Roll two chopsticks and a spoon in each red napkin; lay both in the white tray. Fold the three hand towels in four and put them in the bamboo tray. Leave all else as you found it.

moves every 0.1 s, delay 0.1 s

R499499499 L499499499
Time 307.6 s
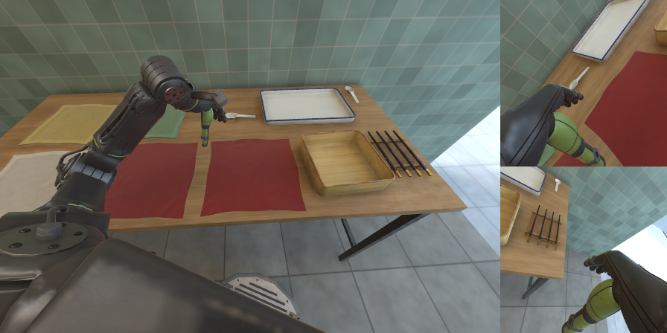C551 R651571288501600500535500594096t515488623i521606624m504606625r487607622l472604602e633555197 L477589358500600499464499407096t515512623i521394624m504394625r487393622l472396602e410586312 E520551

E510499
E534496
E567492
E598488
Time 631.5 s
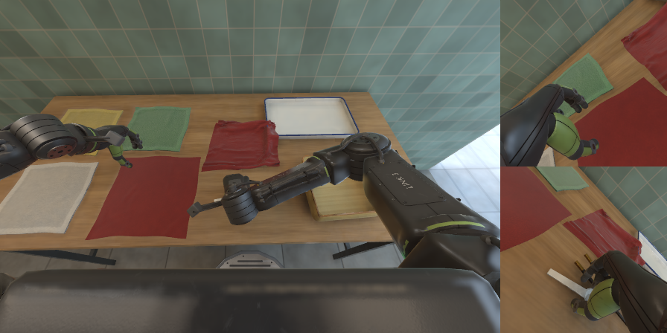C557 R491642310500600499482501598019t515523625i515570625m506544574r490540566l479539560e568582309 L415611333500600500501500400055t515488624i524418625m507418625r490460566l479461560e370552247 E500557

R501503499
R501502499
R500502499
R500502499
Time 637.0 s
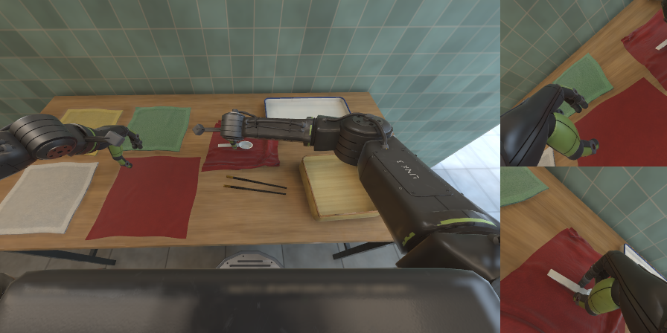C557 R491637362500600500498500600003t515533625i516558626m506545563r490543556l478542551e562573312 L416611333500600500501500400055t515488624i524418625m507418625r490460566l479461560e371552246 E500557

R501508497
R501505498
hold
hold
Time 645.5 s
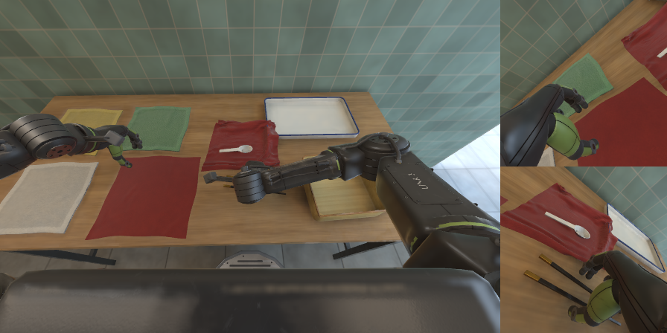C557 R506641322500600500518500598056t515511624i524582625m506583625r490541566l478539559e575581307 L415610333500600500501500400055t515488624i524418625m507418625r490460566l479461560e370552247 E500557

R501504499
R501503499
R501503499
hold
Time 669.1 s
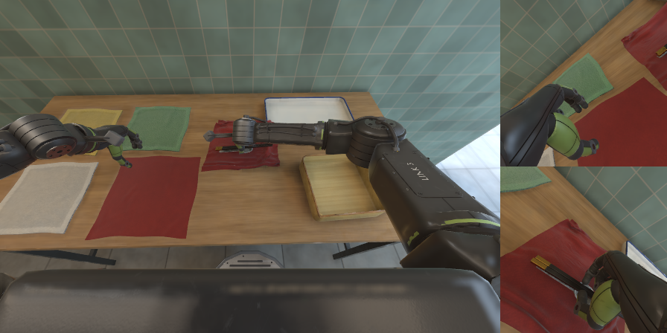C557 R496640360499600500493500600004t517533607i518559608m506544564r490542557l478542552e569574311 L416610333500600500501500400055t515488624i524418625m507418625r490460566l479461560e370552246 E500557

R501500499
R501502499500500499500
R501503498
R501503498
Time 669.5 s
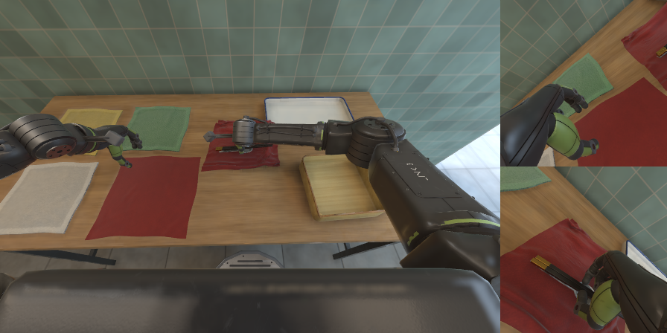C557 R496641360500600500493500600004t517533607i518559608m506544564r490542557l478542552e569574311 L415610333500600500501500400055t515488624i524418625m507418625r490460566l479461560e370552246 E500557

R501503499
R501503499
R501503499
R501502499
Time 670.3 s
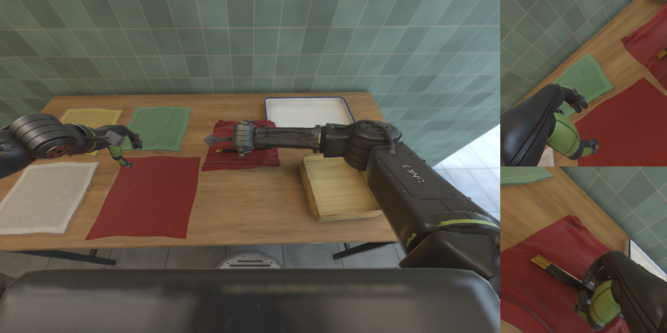C557 R496644360500600500493500600004t517533607i518559608m506544564r490542557l478542552e568576311 L415610333500600500501500400055t515488624i524418625m507418625r490460566l479461560e370552246 E500557

hold
hold
hold
hold
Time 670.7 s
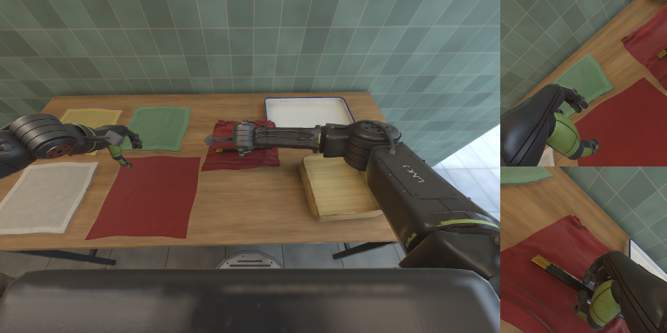C557 R496644360500600500493500600004t517533607i518559608m506544564r490542557l478542552e568576311 L415610333500600500501500400055t515488624i524418625m507418625r490460566l479461560e370552246 E500557

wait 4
R501499500t500502499i501498499
R501498500t500501500i500499500
Rt500498500i500502500
Rt500495501i499504500
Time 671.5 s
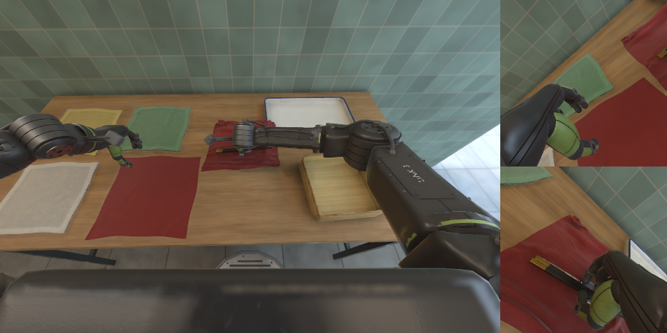C557 R496644360500600500493500600004t517533607i518559609m506544564r490542557l478542552e568576311 L416610333500600500501500400055t515488624i524418625m507418625r490460566l479461560e370552246 E500557

Rt500493501i499508500m500500502r500499502l500499501
Rt500496500m500499505r500499504
Rt500499499i500504499m500500506l501498503
Ri500501499m500500506l501498504
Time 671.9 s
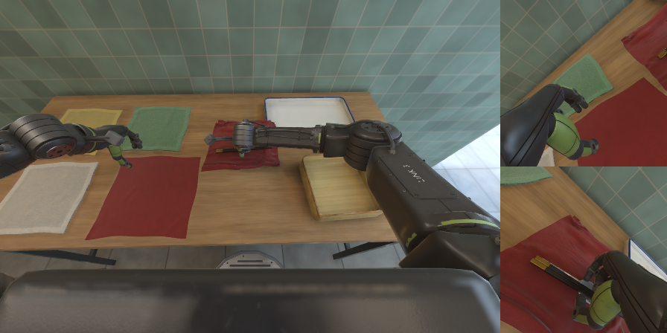C557 R496644360500600500493500600013t517527607i517566608m506544568r490541560l478541553e568576311 L416610333500600500501500400055t515488624i524418625m507418625r490460566l479461560e370552246 E500557

Rm500500505r500500502l501499505
Rr500500502l500500504
Rr500500502
Rr500500502
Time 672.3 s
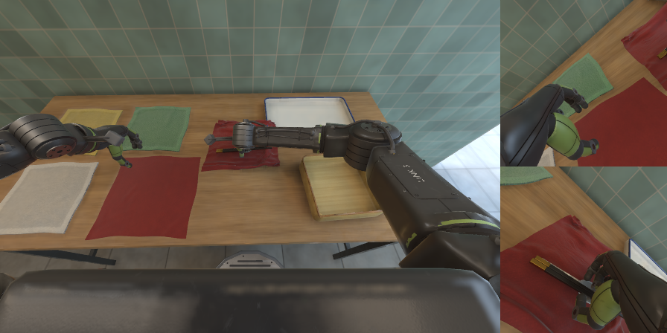C557 R496644360500600500493500600013t517527606i517567608m506544574r490541563l479539559e568576311 L415610333500600500501500400055t515488624i524418625m507418625r490460566l479461560e370552246 E500557

R501498499r500500502
R501491499
R501483499r500499501
R501480499r500499501
R501481499
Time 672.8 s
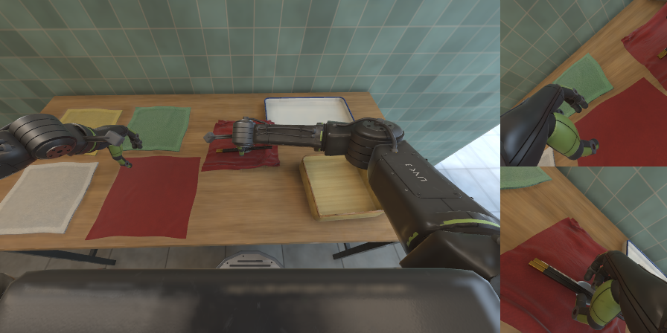C557 R496639360500600500493500600013t517527606i517567608m506544574r490540565l479539559e569573311 L415610333500600500501500400055t515488624i524418625m507418625r490460566l479461560e370552246 E500557

R504483498
R507484496
R512485495500501501500
R516486493500502501500e514491500
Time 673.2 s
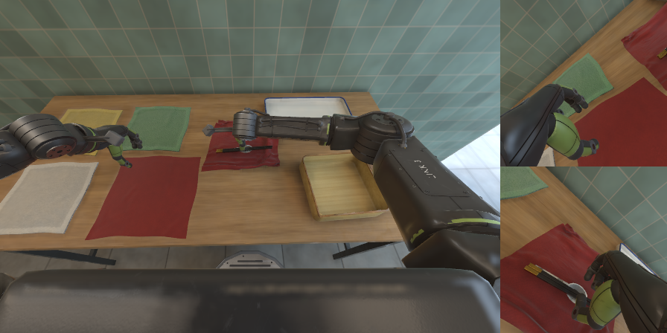C557 R498632359500600500493500600013t517527606i517567608m506544574r490540566l479539559e573570312 L416610333500600500501500400055t515488624i524418625m507418625r490460566l479461560e371552246 E500557

R520487492500502500500
R523489491
R526491490500502500500
R527493489
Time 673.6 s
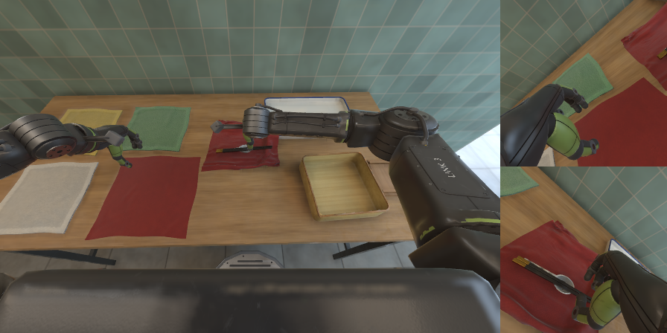C557 R506627357500600500495500600013t517527606i517567608m506544574r490540566l479539559e580568311 L416610333500600500500500400055t515488624i524418625m507418625r490460566l479461560e370552246 E500557

R527495489500502500500
R524497490500502500500
R514499494
R505499498
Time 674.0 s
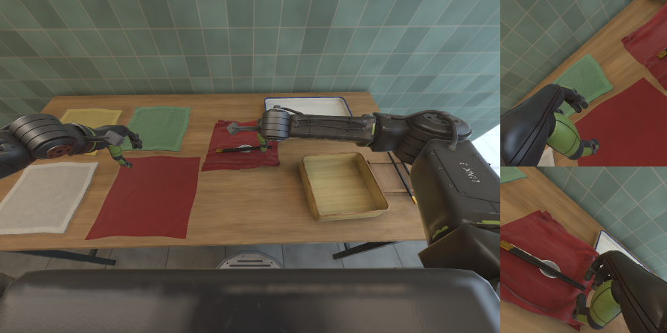C557 R517625352500600501498499600013t517527606i517567608m506544574r490540566l479539559e591567307 L415610333500600500501500400055t515488624i524418625m507418625r490460566l479461560e370552246 E500557

R501499499
Re498495502
hold
hold
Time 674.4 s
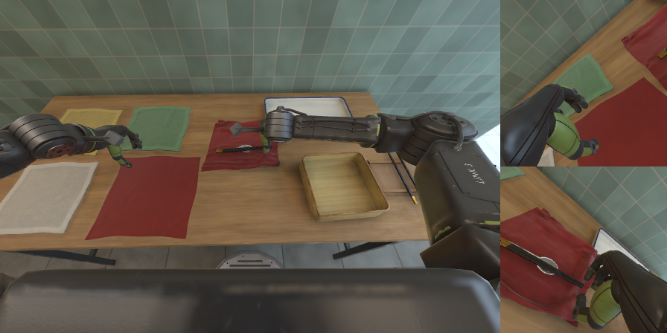C557 R518625352500600500498500600013t517527606i517567608m506544574r490540566l479539559e592566307 L415610333500600500501500400055t515488624i524418625m507418625r490460566l479461560e370552246 E500557

hold
Rt501498504i500504506m500500505
Rt501488514i499515515m499504522
Rt501475517i502529516m499527543
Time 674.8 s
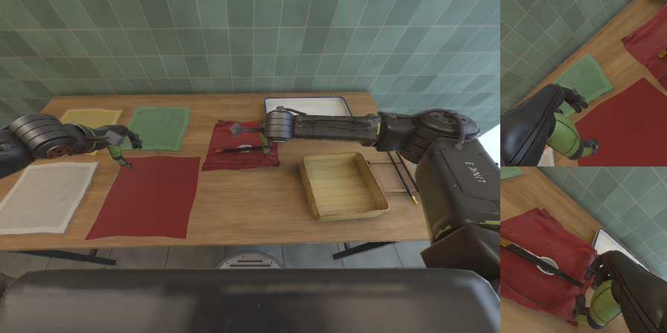C557 R518625352500600500498500600020t518523613i517574616m506543583r490540566l479539559e591566307 L415610333500600500501500400055t515488624i524418625m507418625r490460566l479461560e370552246 E500557

Rt498468511i504529509m500552543
Rt499474503i506520501m501554525
Rt497486499i505509499m501535506
Rt498495499m501516500
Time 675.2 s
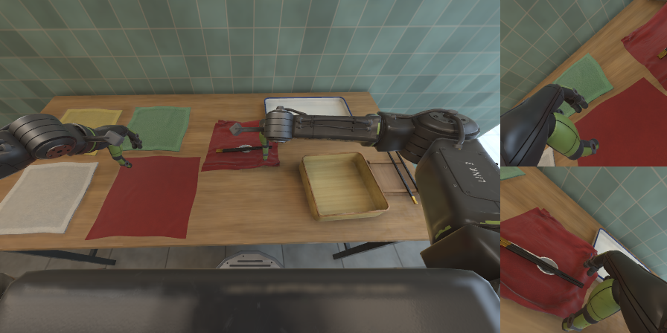C557 R518625352500600500498500600096t516489624i522605625m506601626r490540566l479539559e591566307 L415610333500600500501500400055t515488624i524418625m507418625r490460566l479461560e370552246 E500557

hold
Rt500506501i500493501m500493500 L502499499t500498500
R503500498t500512501i500484501m500488499 L510502501t500494500i500502500m500502500l500499499
R505500497t500514501i500486501m500489500 L519505504500500499500t500497500i500503500m500503500l500499500
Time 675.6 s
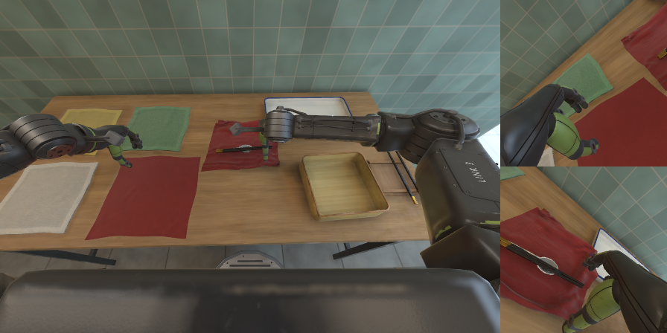C557 R518625352500600500498500600093t515493624i523600625m506601626r490540566l479539559e591566307 L416611333500600500501500400054t515487624i524418625m507418625r490460566l479461560e370552246 E500557

R506500496500501501500t500512500i500489500m500488500 L524506505t500496500
R506499496t500511500i500489500m500488500 L526506506t500501500i500501500m499500500
R506499496500500501500t500511500i500490500m500488500 L528507506500500499500t500501500i500501500m500501500
R506500496t500503500i500500499m500499500 L529508506t500501500m500501500
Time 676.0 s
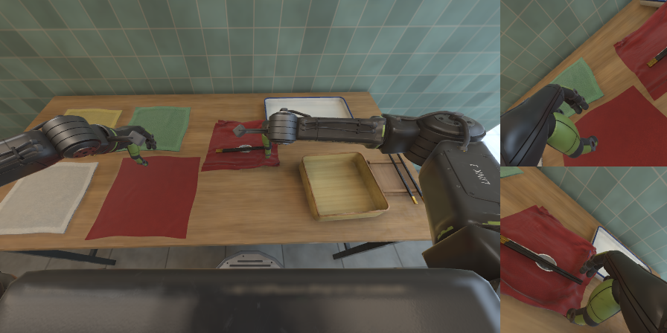C557 R520626350499600500499500600060t515509625i523583626m506585625r490540566l479539559e593566306 L426614336501600500501499400049t515484624i524421625m506420625r490460566l478460560e372555255 E500557

R507500495500500501500t500507500i500498500m500498500r500501498l500500499 L529509506500500499500
R507500495t500503500i500497500m500496500r500500501l500500501 L530509506
R507500495500500501500t500499500i500499500m500498500r500500501 L531508507501500499500
R507500495500500502500t500503500i500497500m500497500r500500501l501500500 L531508507
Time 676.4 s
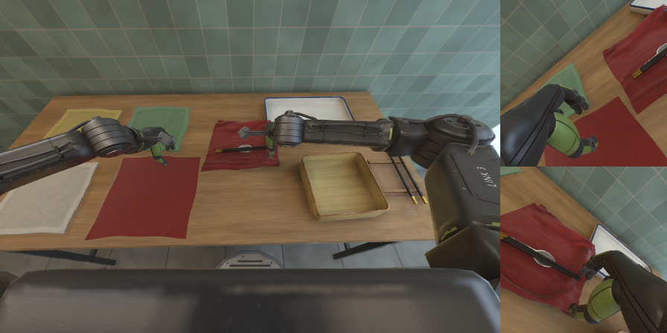C557 R522626349498600500499500600050t515515625i523579625m506580625r490540566l478539559e596566304 L439618339503600500500500400048t515485624i524422625m506421625r490460566l478460560e376561266 E500557

R506500495t499500500i501500500m500499500l501500500 L530508506500500499500e515511526
R507500495t500505499i500498500m500497499r500500499l500500499 L529508506500500499500e515510524
R506500495t500500499i500499500m500499500r499500500l500500501 L527507506e516511522
R506500496500500501500t500499500i499500500r500500501l500500501 L526508505500500499500e516511520
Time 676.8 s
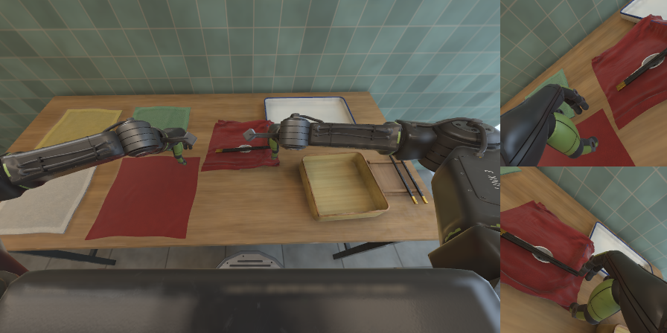C557 R525626347496600500499500600046t515517624i524578625m506578625r490540566l479539559e600567302 L452622342504600500501500400048t515485624i524422625m506422625r490460566l478460560e382567277 E500557

R505500496r500500501l501500500 L524507505
R504499496500500501500 L520505505501499499500
R503499498i501500500 L513502502
L504500500500500500500
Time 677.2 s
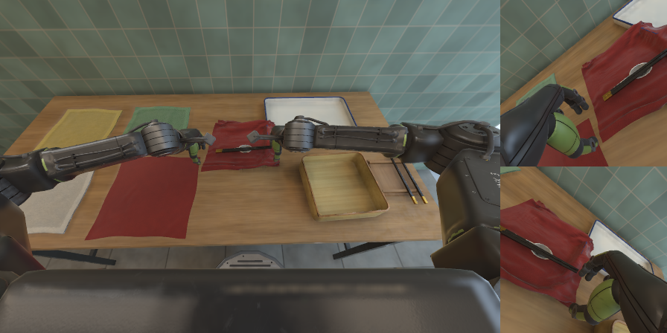C557 R526627345495600500499500600048t515515624i523578625m506578625r490540566l479539560e602567300 L461625345505600500501500400048t515485624i524422625m506422625r490460566l478460560e389572285 E500557

R500499499
hold
hold
hold
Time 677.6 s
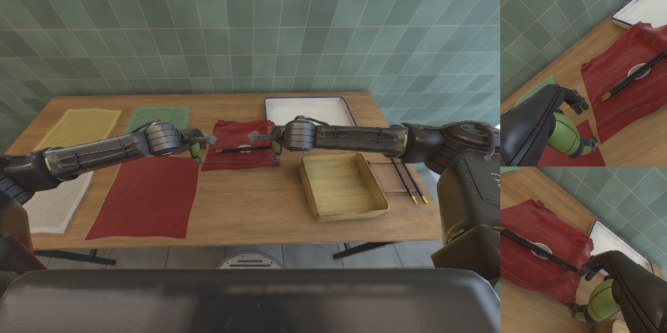C557 R526627345495600500499500600048t515515624i524578625m506578625r490540566l479539560e602567300 L461625345505600500501500400048t515485624i524422625m506422625r490460566l478460560e390572285 E500557

R501505501500500499500t500503500i500499500m500499500r500500499 L502506500t500497500i500501500m500501500
R501512503500500498500t501508499i499496500m500496499r500500497l500500498 L503514502t500493499i500504499m500503499r500500498l501500498
R500516504500500498500t500502500i500499500m500499500r500500499l499500500 L503518503500500501500t500498500i500501500m500501500r499500500l501501500
R500516505500500498500t500505500i500497500m500497500r500500499l500500499 L503519504t500495500i500503500m500503500r500500499l500500499
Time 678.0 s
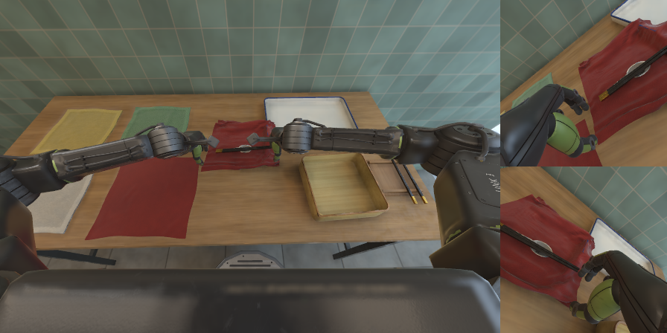C557 R527630347497600500499500600041t515520624i524576625m506576625r490540565l479539558e601568301 L462630346505600500501500400042t515480624i524424625m506423625r490460565l479460559e391573285 E500557

R501515504500500498500t500501500i500499500m500499500r500500501l500500501 L504518503t500503501i500500501m500500501r500500501l500500501
R501513503500500498500t500506499i500496499m500497499r500500499l500500499 L503515502r500500501
R500508501t500497500i499500500m500500501r500500501l500500501 L502508501t500503500i500499500m500499500
Ri500501500m500501500
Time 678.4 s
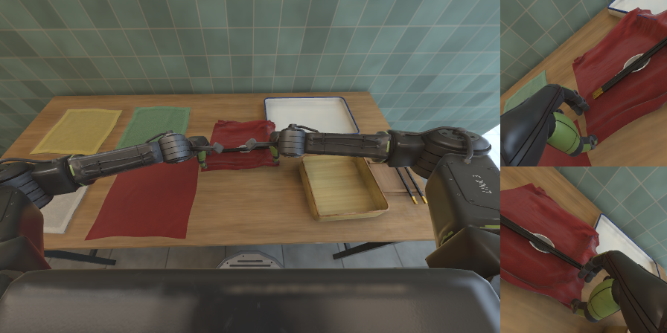C557 R527637348500600499499501600035t515523624i524573625m506574625r490540565l478539558e599571301 L463637347504600500501500400043t515482625i524424626m506424626r490460566l479461560e393577286 E500557

R501499500501500500500m500501500
hold
L500499499500500501500
hold
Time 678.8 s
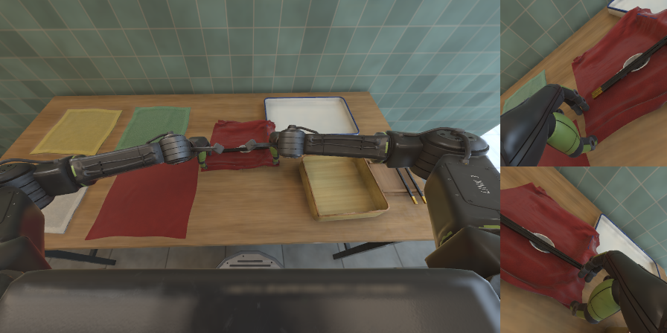C557 R527637349500600500499500600041t515519624i524575625m506575625r490540566l478539560e598572301 L463637347504600500501500400044t515483624i524424625m506423625r490460566l479461560e394578286 E500557

hold
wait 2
R500502498 L501501499
R500505498 L501503499
R500506499 L500504499
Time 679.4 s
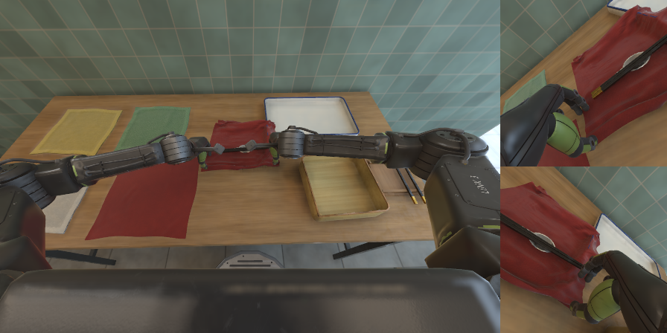C557 R527638349500600500499500600041t515519624i524575625m506575625r490540566l478539560e598572301 L463638347503600500501500400044t515483624i524424625m506423625r490460566l479461560e394578286 E500557

R500506499 L500503499
R500506499e497499502 L500504499
R500505499e497499502 L501504499
R500502499e498501501
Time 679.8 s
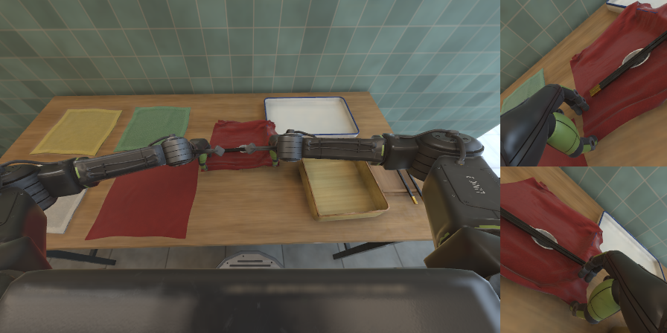C557 R527642349500600500499500600041t515519624i524575625m506575625r490540566l478539560e597573301 L463640348503600500501500400044t515483624i524424625m506423625r490460566l479461560e394579286 E500557

Re499502500 Le500498501
hold
hold
hold
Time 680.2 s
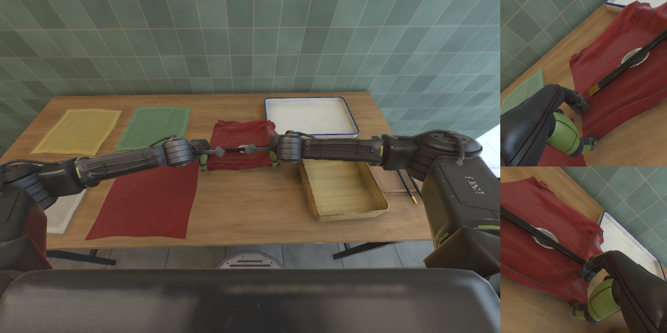C557 R527642348500600500499500600041t515519624i524575625m506575625r490540566l478539560e597574301 L463641347503600500501500400044t515483624i524424625m506423625r490460566l479461560e394579286 E500557

hold
R500500499 L500500499
R500501499 L500501499
R500502499 L500502499
R501502499 L501502499
R501502499 L501502499
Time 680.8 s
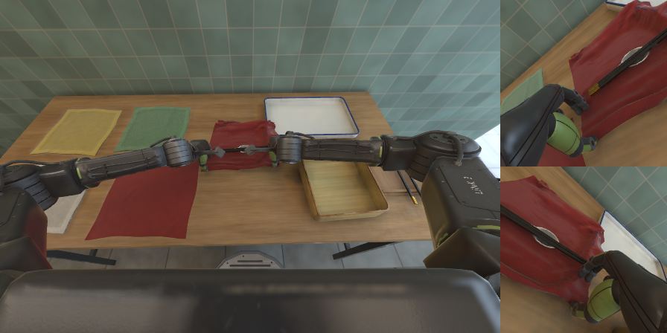C557 R527643348500600500499500600041t515519624i524575625m506575625r490540566l478539560e597574301 L463641348503600500501500400044t515483624i524424625m506424625r490460566l479461560e394579286 E500557

R500502500
R500502500
Rt500501500 L500503499
hold
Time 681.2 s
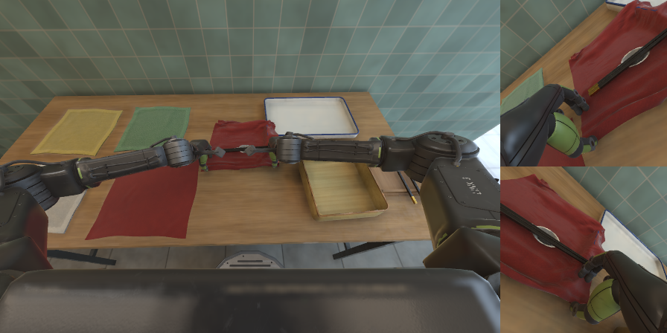C557 R527644349500600500499500600042t515518624i524575625m506575625r490540566l478539560e597575301 L463641348503600500501500400044t515483624i524424625m506424625r490460566l479461560e394579287 E500557

L500503498500500500500m500499501
R500502499
hold
Rt501502500 Lm500499501
Rt501505500i500496500m500496500 Lt500495500i500505500m500504500
L500502498
Ri500496500m500496500 Li500505500m500505500
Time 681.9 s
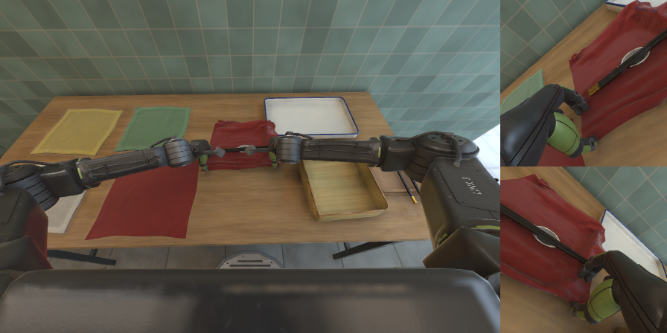C557 R526644349500600500499500600041t515518624i524574625m506574625r490540566l478539560e597575302 L463641348503600501501501400043t515483624i524425625m506425625r490460566l479461560e394579287 E500557

Ri500496500m500496500 Lt501496500i500505500m500504500
Rt500505500i500496500m500496500 Lt501496500i500505500m500504500
Rt501501500i500496500m500496500 Lt500496500i500505500m500504500
Ri500496500m500496500 Lt500495500i500505500m500504500
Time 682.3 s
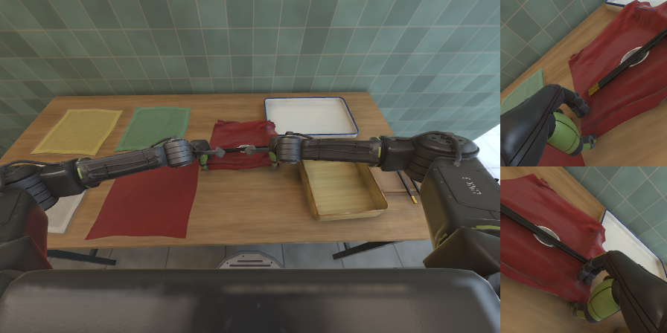C557 R526644349500600500499500600034t514519624i524568625m506568625r490540566l478539560e597575302 L463641348503600500501500400033t515479624i524432625m506431625r490460566l479461560e394579287 E500557

Ri500496500m500496500 Lt500495500i500505500m500504501
Ri500496500m500496500 Lt500495500i500505500m500504501
Ri500496500m500496500 L500503499t500494500i500505500m500504500
Ri500496500m500496500 Lt500494500i500505500m500505500
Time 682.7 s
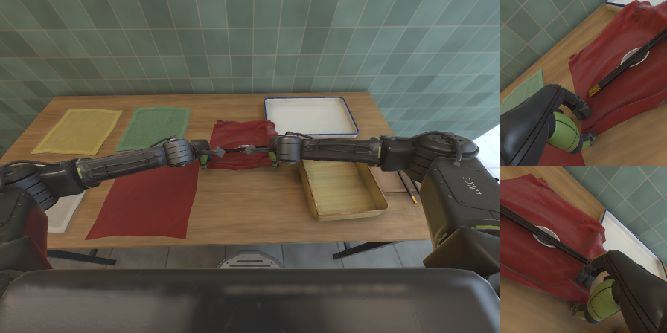C557 R526644349500600500499500600030t515518624i524563625m506563625r490540566l478539560e597574302 L463641348503600500501500400023t515475625i524438626m506436625r490460566l479461560e394579287 E500557

Ri500496500m500496500 L500502498t501494500i500506500m500505500
Ri500495500m500496500 Lt501494500i500506500m500505500
Ri500495500m500496500 Lt501494500i500506500m500505500
Ri500495500m500495500 Lt500494499i500506499m500505500
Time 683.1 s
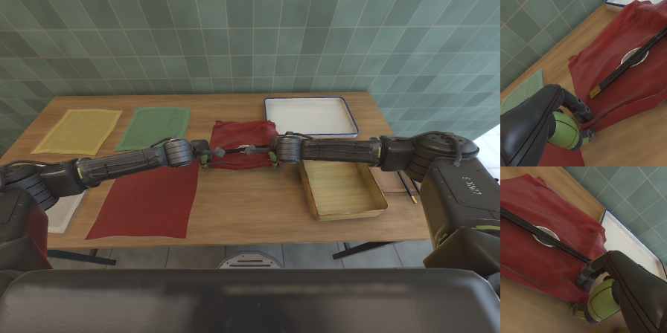C557 R526644349500600500499500600025t515518624i524558625m506558625r490540566l478539560e597575302 L463641348503600500501500400011t515469625i524445626m506442625r490460566l479461560e394579287 E500557

Ri500495500m500495500 Lt500493499i500507498m500505500
Ri500495500m500495500 Lt500494500m500505500
Ri500495500m500495500 Lt500495500m500504500
Ri500495499m500495500 Lt501500500m500505500
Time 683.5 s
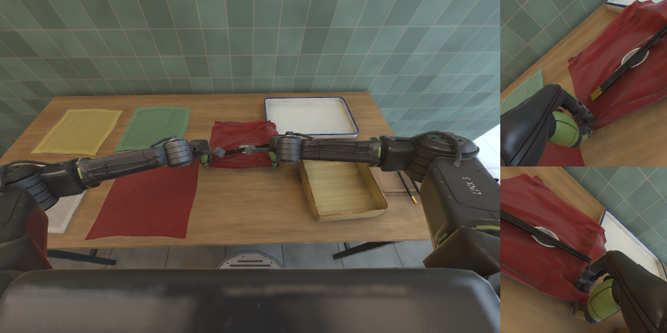C557 R526644349500600500499500600019t515518624i524552626m506552625r490540566l478539560e597575301 L463641348504600500501500400000t514465625i525451625m506448625r490460566l479461560e394579287 E500557

Rt500506500i500498500m500499500 Lt501494498i498500500m500502499
Rt501513498i499496498m500498498r500500499l500500499 Lt501487496i498503499m499504497r500500498l500500498
Rt501520497i498494498m499495497r500500497l501500497 Lt502481494i497507498m499507496r500500497
R501501499t502521495i497493497m499493496 L500502498500500500500t502479493i497508497m499508496r500500497l501500497
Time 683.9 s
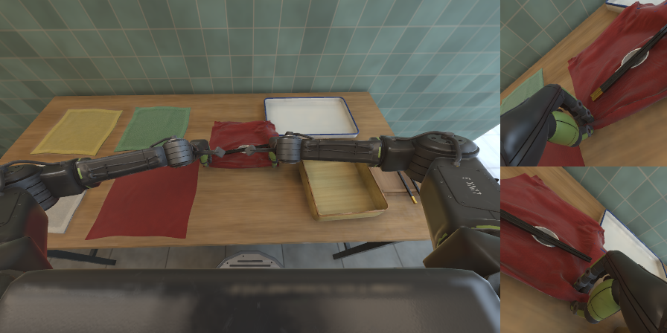C557 R526644349500600500499500600011t515522624i524547624m506548625r490540566l478539559e597575301 L463641348504600501501501400000t514464625i524451625m506449625r490460565l479461559e394579287 E500557

Rm500494498r500500497l501501497 Lr500500497
R500501499t501513496i498494497m500494498r500500497 L499503499r500500497l501499498
R500502499l500500498 Lr500500497l500500498
Rt501514496r500500497l500500498 Lr500500497l500500498
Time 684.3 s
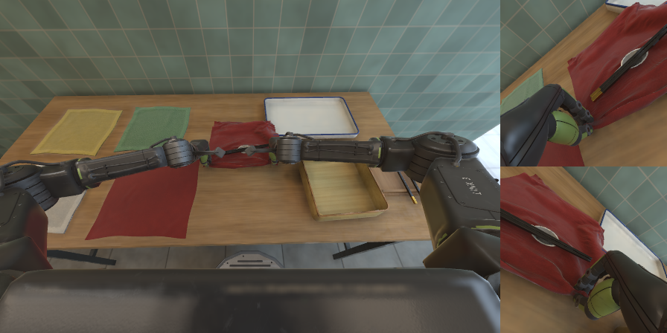C557 R527644349500600500499500600000t515531623i522545624m506544623r490540562l479540556e597575301 L463641348504600501501501400000t514463625i523450626m506449625r490460561l479460556e394579287 E500557

Rl500500498 L499502499r500499497l500500498
Rr500501497l500501498 Ll500499498
Rl500501498 L500503498r500499498l500499498
R500502498 Lr500499498l500499498
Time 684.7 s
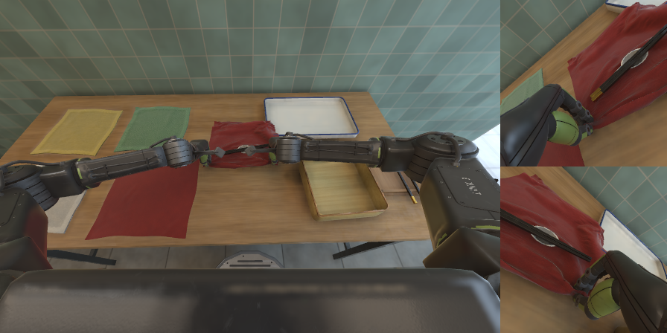C557 R527644349500600500499500600000t515531623i523545624m507544624r490540558l479540553e597575301 L463641348504600501501501400000t514463625i523450626m506449625r490459558l478460553e394579287 E500557

Rr500501499l500501499
Rl500501499 L499502498i498509496r500499499l500499499
Rr499501499 Lr499498499
Rr499501499 L500503498
R500502497r500501499
hold
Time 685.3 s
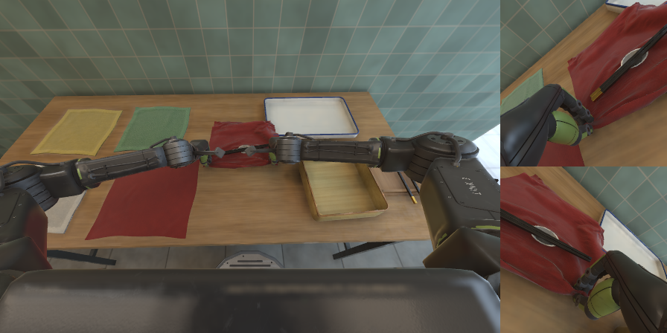C557 R527644349500600500499500600000t515531623i523545624m507544624r490542556l478542551e597575301 L463641348504600501501501400000t514463625i523450625m506449625r490457556l478458551e394579286 E500557

Rt501514496r500501500 L499502497
hold
hold
L500503498
R500502497 L500503497
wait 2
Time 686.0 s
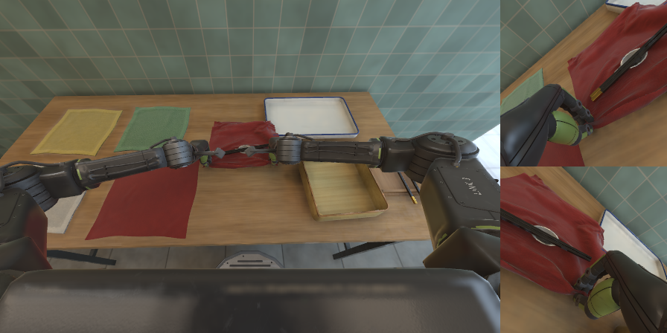C557 R527644348500600500499500600000t516532623i523545624m507544624r490543556l478542551e597575301 L463641347504600501501501400000t514463625i523450625m506449625r490457556l478458551e394579286 E500557

R501503497
L500502497
hold
R500502497
L500503497
hold
R501503497
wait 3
R500501496 L500500496
R501499494 L500498494
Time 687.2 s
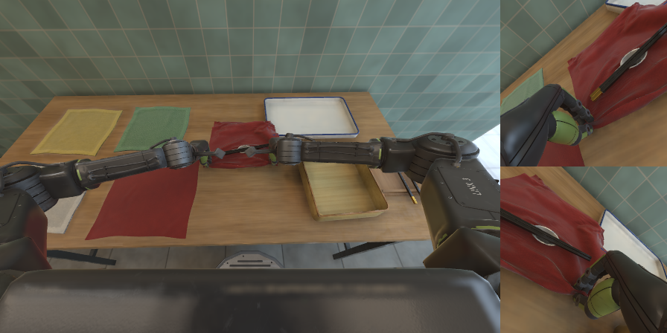C557 R527644348500600500499500600000t516532623i523545624m507544624r490543556l478542551e597575301 L463641347504600501501501400000t514463625i523450625m506449625r490457556l478458551e394579286 E500557

R501497493 L500497494
R501495493 L500495494
R500495493 L500495493
R500497494t501514496 L500496493
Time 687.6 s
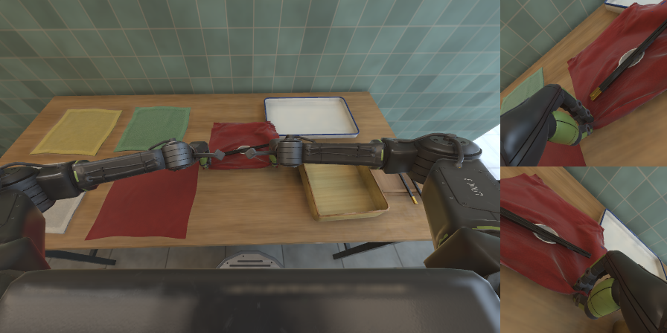C557 R527643345500600500499500600000t516532623i523545624m507544624r490543556l478542551e598575300 L463640345504600500501500400000t514463625i523450625m506449625r490457556l478458551e393579285 E500557

R500499495 L500498495
hold
R501499499
hold
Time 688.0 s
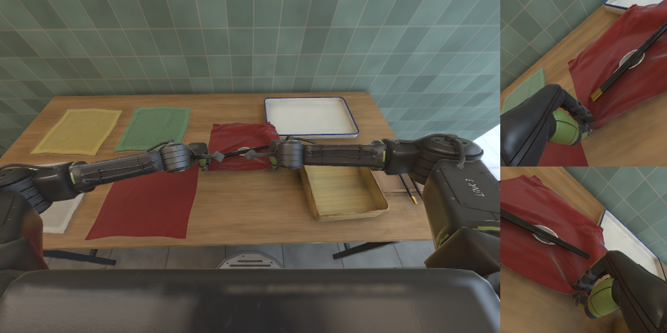C557 R527642344500600500499500600000t516532623i523545624m507545624r490543556l478542551e599575300 L463640343503600501501500400000t514463625i523450625m506449625r490457556l478458551e393579284 E500557

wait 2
R500499497 L501499498
R501499495500500499500 L501499497
R501499494 L501499496499500500500
R501499493499500500500 L500499496
